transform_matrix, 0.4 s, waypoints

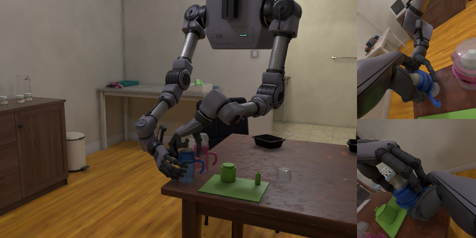R 471 59 63, -40 85 -34, 91 42 -1, 53, tips 15 13 124, 24 80 125, 5 82 125, -14 80 122, -34 75 109. L 470 61 108, 0 0 -100, -44 90 0, 66, tips 15 -6 124, 24 -87 126, 5 -87 126, -11 -40 65, -27 -38 59. Base. Camera 1422 814 475, -75 -63 -19, -64 77 0
right matrix: -0.139 0.907 -0.398 0.471 0.312 0.421 0.852 0.059 0.940 -0.006 -0.342 0.063; gripper: 0.053; thumb: 0.015 0.013 0.124; index: 0.024 0.080 0.125; middle: 0.005 0.082 0.125; ring: -0.014 0.080 0.122; little: -0.034 0.075 0.109
left matrix: -0.897 -0.443 -0.005 0.470 -0.443 0.897 0.000 0.061 0.004 0.002 -1.000 0.108; gripper: 0.066; thumb: 0.015 -0.006 0.124; index: 0.024 -0.087 0.126; middle: 0.005 -0.087 0.126; ring: -0.011 -0.040 0.065; little: -0.027 -0.038 0.059
base: 0.000 0.000 0.000

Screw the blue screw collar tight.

right matrix: -0.138 0.907 -0.397 0.471 0.313 0.421 0.852 0.059 0.940 -0.006 -0.342 0.063; gripper: 0.038; thumb: 0.018 0.043 0.117; index: 0.023 0.065 0.123; middle: 0.005 0.071 0.123; ring: -0.015 0.077 0.121; little: -0.034 0.076 0.109
left matrix: -0.644 -0.765 0.000 0.472 -0.765 0.644 0.002 0.061 -0.001 0.002 -1.000 0.108; gripper: 0.058; thumb: 0.015 -0.012 0.125; index: 0.024 -0.082 0.126; middle: 0.005 -0.082 0.126
